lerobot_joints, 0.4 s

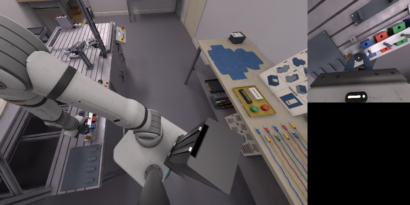R joints -31 29 128 0 23 -168, 405 210 75, 0 0 -100, 33 -94 0, 25. Torso joints 517. Base. Camera -39 96 734, 28 -40 -87, -82 -57 0
{"j1.pos": -31.3, "j2.pos": 28.5, "j3.pos": 128.4, "j4.pos": -0.1, "j5.pos": 23.1, "j6.pos": -168.2, "grip.pos": 23, "t1.pos": 516.5, "forward.pos": 0.0, "left.pos": 0.0, "turn_left.pos": 0.0}

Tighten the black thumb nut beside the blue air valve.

{"j1.pos": -31.1, "j2.pos": 28.6, "j3.pos": 128.4, "j4.pos": 0.2, "j5.pos": 23.1, "j6.pos": -122.5, "grip.pos": 0, "t1.pos": 516.5, "forward.pos": -0.2, "left.pos": 0.0, "turn_left.pos": 0.0}
